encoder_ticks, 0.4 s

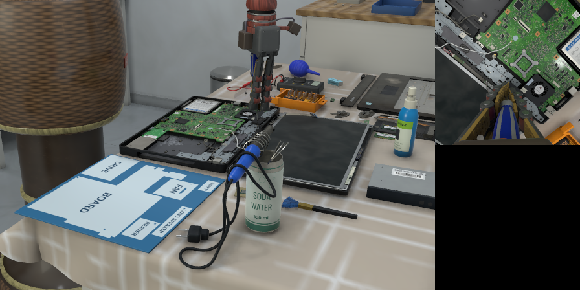R joints 28 33 38 82 0 27 131, 537 -269 70, -1 0 -100, -35 94 0, 11. Torso joints 265. Base. Camera 416 -1443 457, 2 92 -39, 100 -2 1
2367,2419,2481,2982,2048,2359,3541,11,265,0,0,2048

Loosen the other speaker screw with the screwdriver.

2370,2421,2482,2981,2050,2356,2926,1,265,0,0,2048
